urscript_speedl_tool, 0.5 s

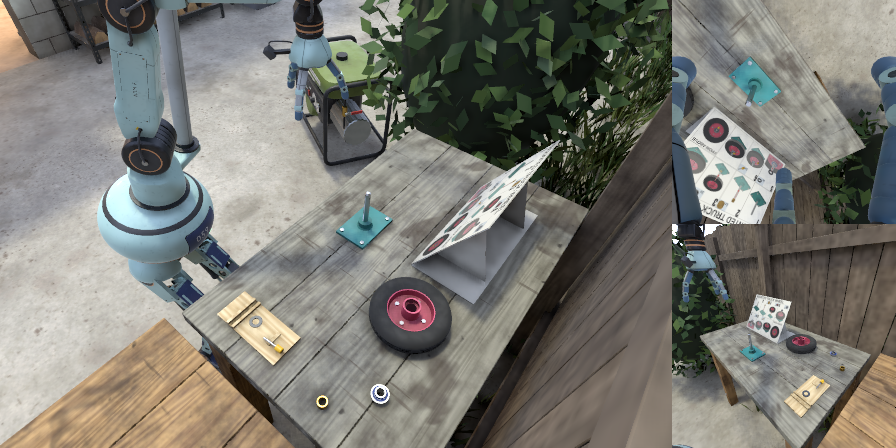R -48 529 897, 0 100 0, 32 0 95, 142, tips 0 -82 147, 71 41 147, -71 41 147. Base. Camera 1769, 1 74 67, 100 -2 0

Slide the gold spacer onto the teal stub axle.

speedl(in_tool([0.000, 0.000, 0.000, 0.00, 0.00, 0.00]), a=5)
rq_move(0)
set_thumb([0.000, 0.000, 0.000])
set_index([0.000, 0.000, 0.000])
set_middle([0.000, 0.000, 0.000])
set_base([0.043, -0.007, 0.000])
